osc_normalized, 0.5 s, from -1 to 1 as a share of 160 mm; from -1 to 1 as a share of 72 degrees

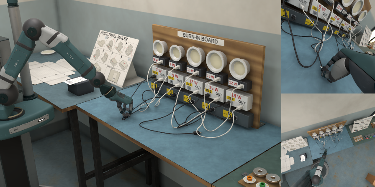R 414 426 16, -9 15 -98, 82 57 1, 3, tips 16 33 125, 16 59 126, 7 45 63. Base. Camera 1656 -695 802, -66 65 -38, 72 70 -5

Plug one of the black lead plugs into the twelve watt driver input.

[0.002, -0.011, -0.017, 0.259, 0.105, -0.282, 1.00, -0.001, -0.023, 0.012, -0.005, 0.021, 0.007, 0.000, 0.000, 0.000, 0.000, 0.000, 0.000]
